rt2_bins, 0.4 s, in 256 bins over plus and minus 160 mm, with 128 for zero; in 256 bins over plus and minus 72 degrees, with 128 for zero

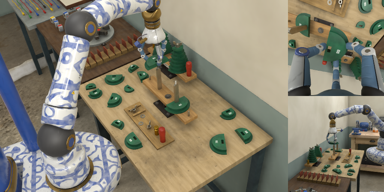R 457 384 208, 0 0 -100, -11 99 0, 55, tips 0 -35 146, 31 18 146, -30 18 146. Base. Camera 242 -750 1040, 10 74 -67, 97 -21 -10

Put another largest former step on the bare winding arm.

0 128 128 98 128 128 128 183 128 128 128 128 128 128 128 128 128 128 128 128
